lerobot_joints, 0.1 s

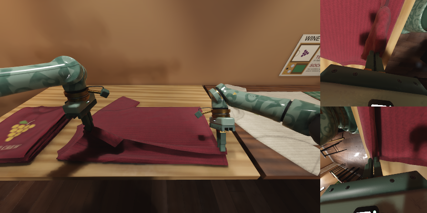R joints 101 32 -99 69 -122 142 -107, 505 -241 52, -61 -1 -79, 79 0 -61, 4. L joints 121 46 -107 90 141 -109 -13, 548 274 126, -11 0 -99, -99 0 11, 3. Torso joints 212. Base. Head 0 36. Camera 212 0 461, 81 0 -58, 0 -100 0
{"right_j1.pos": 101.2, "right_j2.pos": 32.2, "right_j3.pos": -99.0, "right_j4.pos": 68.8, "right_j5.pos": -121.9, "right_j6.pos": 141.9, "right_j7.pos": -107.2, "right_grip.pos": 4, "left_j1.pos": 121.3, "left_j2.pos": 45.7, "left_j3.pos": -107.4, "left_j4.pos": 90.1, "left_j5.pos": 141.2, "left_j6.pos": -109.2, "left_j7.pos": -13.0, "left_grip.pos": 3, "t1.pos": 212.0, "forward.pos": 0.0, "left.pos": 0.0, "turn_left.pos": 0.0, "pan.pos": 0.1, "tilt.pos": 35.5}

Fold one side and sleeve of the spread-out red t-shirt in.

{"right_j1.pos": 100.8, "right_j2.pos": 35.2, "right_j3.pos": -96.2, "right_j4.pos": 74.9, "right_j5.pos": -122.3, "right_j6.pos": 140.2, "right_j7.pos": -102.4, "right_grip.pos": 0, "left_j1.pos": 125.4, "left_j2.pos": 49.4, "left_j3.pos": -107.9, "left_j4.pos": 97.7, "left_j5.pos": 143.3, "left_j6.pos": -110.8, "left_j7.pos": -8.5, "left_grip.pos": 0, "t1.pos": 212.0, "forward.pos": 0.0, "left.pos": 0.0, "turn_left.pos": 0.0, "pan.pos": 0.1, "tilt.pos": 35.6}
